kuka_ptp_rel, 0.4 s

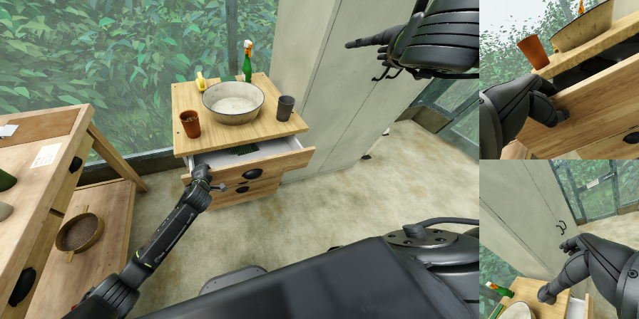R joints 24 121 -3 136 -123 72 -11, 450 -401 532, 92 7 -38, 4 -99 -9, 81, tips 13 -10 103, 18 89 104, 3 90 105, -11 90 102, -24 88 86. L joints 17 15 -49 102 -22 -58 70, 523 -2 84, 39 -25 -89, -92 -10 -38, 17, tips 13 -24 103, 18 -50 105, 4 -57 106, -10 -58 102, -23 -58 91. Torso joints 751. Camera 123 -21 655, 60 -17 -78, -27 -96 0

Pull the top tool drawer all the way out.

R: PTP_REL {A1 0.00, A2 0.05, A3 0.09, A4 0.08, A5 0.05, A6 0.06, A7 0.05}
L: PTP_REL {A1 1.86, A2 -1.05, A3 0.76, A4 -3.43, A5 0.64, A6 1.86, A7 -0.46}
L: GRIP(1.9)
L: SET_thumb({thumb_x -0.2, thumb_y 1.0, thumb_z 0.6})
L: SET_little({little_x 0.8, little_y 1.7, little_z 0.1})
